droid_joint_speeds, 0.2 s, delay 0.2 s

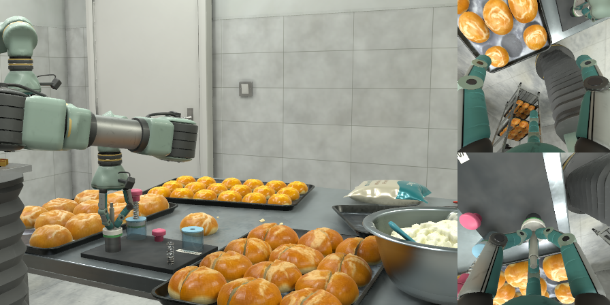R joints 79 31 -85 101 -135 111 88, 491 -132 86, 0 0 -100, -58 82 0, 7, tips 0 -12 146, 10 5 146, -9 5 146. L joints 113 27 -89 103 -107 119 -52, 442 91 321, 0 0 -100, 0 -100 0, 142, tips 0 82 147, 71 -41 147, -71 -41 147. Torso joints 378. Camera -732 -966 456, 91 38 -13, 39 -92 -1

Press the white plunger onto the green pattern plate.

[0.05, 0.00, 0.01, 0.00, 0.03, 0.04, -0.02, 1.00, 0.000, 0.000, 0.000, 0.000, 0.000, 0.000, 0.000, 0.000, 0.000, 0.00, 0.00, 0.00, -0.01, 0.00, 0.00, -0.01, 0.00, 0.000, 0.000, 0.000, 0.000, 0.000, 0.000, 0.000, 0.000, 0.000, -0.001]
